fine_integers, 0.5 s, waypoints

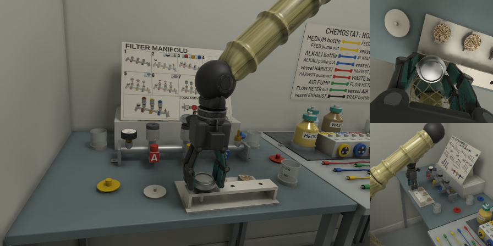R 598 -30 75, 0 0 -100, -31 -95 0, 61. Camera 215 298 362, 79 -54 -29, -54 -84 8
59753,-2981,7524,-30997,4937,23,6142

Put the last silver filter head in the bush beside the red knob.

59753,-2916,9200,-30996,4939,3,5095
